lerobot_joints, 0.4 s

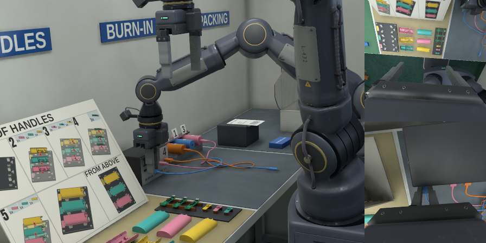R joints -24 65 -1 56 -19 67 31, 592 22 51, 1 0 -100, 1 -100 0, 15. L joints -17 -1 0 87 -19 99 15, 354 241 360, 0 0 -100, 0 -100 0, 110. Torso joints 468. Base. Camera -200 1194 488, 50 -84 -21, -87 -49 -6
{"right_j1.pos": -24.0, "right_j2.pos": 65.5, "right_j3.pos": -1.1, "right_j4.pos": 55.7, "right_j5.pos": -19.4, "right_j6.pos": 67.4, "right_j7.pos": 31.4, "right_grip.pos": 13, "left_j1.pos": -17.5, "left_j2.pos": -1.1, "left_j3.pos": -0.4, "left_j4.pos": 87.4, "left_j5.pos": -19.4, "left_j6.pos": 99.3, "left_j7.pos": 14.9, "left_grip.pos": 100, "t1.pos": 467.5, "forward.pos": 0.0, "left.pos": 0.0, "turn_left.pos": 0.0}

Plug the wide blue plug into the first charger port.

{"right_j1.pos": -23.5, "right_j2.pos": 67.2, "right_j3.pos": -1.0, "right_j4.pos": 52.1, "right_j5.pos": -19.3, "right_j6.pos": 69.0, "right_j7.pos": 30.4, "right_grip.pos": 0, "left_j1.pos": -17.5, "left_j2.pos": -1.1, "left_j3.pos": -0.4, "left_j4.pos": 87.4, "left_j5.pos": -19.4, "left_j6.pos": 99.3, "left_j7.pos": 14.9, "left_grip.pos": 100, "t1.pos": 467.5, "forward.pos": 0.2, "left.pos": 0.0, "turn_left.pos": 0.0}
